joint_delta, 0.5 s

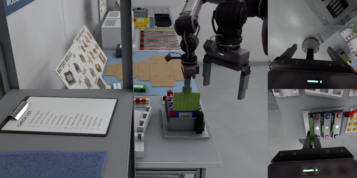R joints 84 102 -108 135 -72 -16 -20, 252 -371 223, 0 0 -100, -65 -76 0, 12. L joints 121 5 -112 79 -78 34 161, 512 -5 438, 0 0 -100, 0 -100 0, 110. Torso joints 918. Base. Camera 1227 492 829, -56 -71 -42, -78 62 -2

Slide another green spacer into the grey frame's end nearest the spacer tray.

R457466456459586464471495 B500500500
